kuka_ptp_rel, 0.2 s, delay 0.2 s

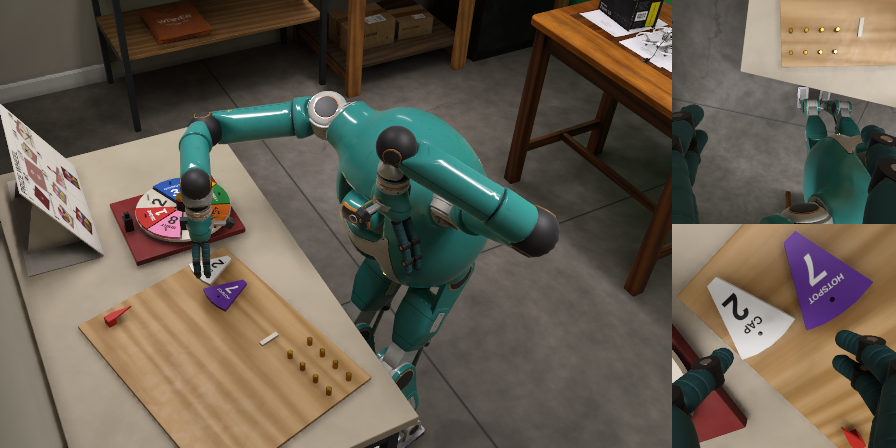R joints 83 58 -51 104 83 -101 4, 492 -181 94, 1 -1 -100, 53 85 0, 85, tips 0 -52 145, 12 50 147, -12 50 147. L joints 157 93 -92 108 -48 115 -35, 330 291 411, 0 0 -100, 0 -100 0, 126, tips 0 75 145, 12 -74 147, -12 -74 147. Torso joints 435. Base. Camera 1095 1066 1426, -47 -58 -67, -79 61 3

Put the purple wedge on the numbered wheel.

R: PTP_REL {A1 0.14, A2 -3.41, A3 -1.69, A4 -1.38, A5 -2.01, A6 0.52, A7 0.65}
R: GRIP(85.6)
L: PTP_REL {A1 -0.02, A2 -0.02, A3 -0.01, A4 -0.05, A5 -0.02, A6 0.00, A7 -0.03}
